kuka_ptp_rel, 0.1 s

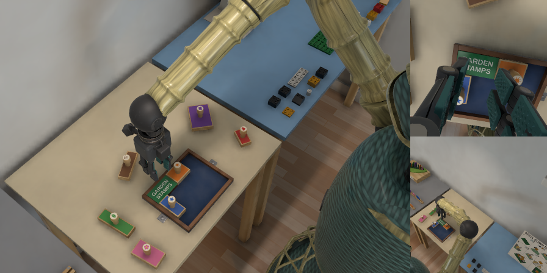R joints 138 6 52 101 -40 -61 81, 641 134 134, -1 1 -100, -30 -95 0, 36. Torso joints 432. Camera 246 648 1170, 25 -52 -81, -90 -44 0

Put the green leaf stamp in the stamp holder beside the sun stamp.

PTP_REL {A1 -1.05, A2 -2.22, A3 0.31, A4 -3.00, A5 0.69, A6 -0.72, A7 0.16}
GRIP(42.9)
